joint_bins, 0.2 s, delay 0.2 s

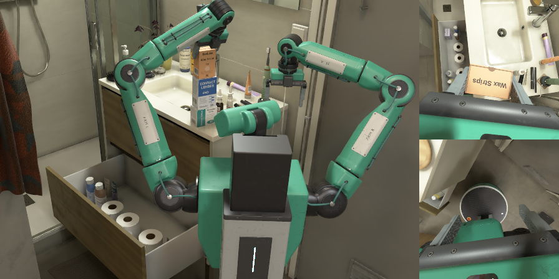R joints 159 32 -110 101 -31 101 -116, 367 -129 776, 0 0 -100, 0 -100 0, 110. L joints 154 24 -101 79 110 -112 77, 500 163 906, 48 26 -84, 49 -87 0, 69. Torso joints 302. Camera -1128 129 1424, 88 0 -48, 2 -100 3

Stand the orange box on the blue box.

128 128 128 128 128 128 128 255 128 128 128 128 128 128 128 152 128
